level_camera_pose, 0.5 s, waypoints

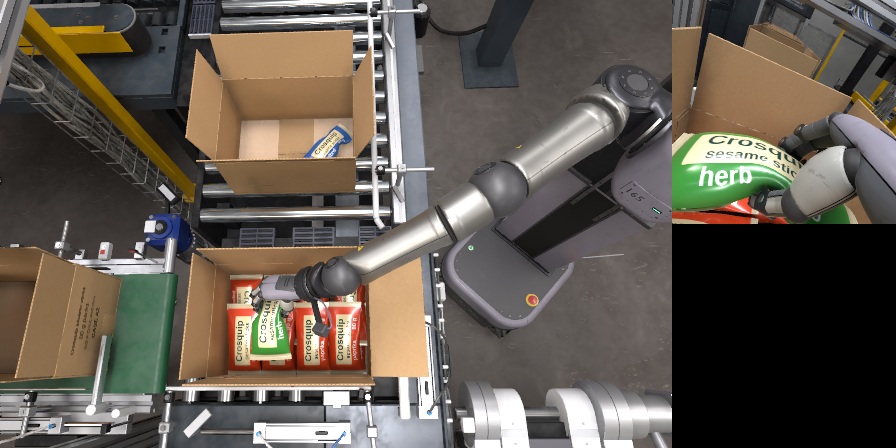R -166 832 91, -33 87 -36, -93 -22 31, 31, tips 13 13 105, 18 57 106, 3 57 105, -10 52 102. Camera 1095, -3 95 31, 100 4 0
R459708273467587464407478531031t500500500i500500500m500500500r500500500

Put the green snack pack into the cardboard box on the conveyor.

R463679278468588465408479532028t500503500i500498500m500501500r500498500
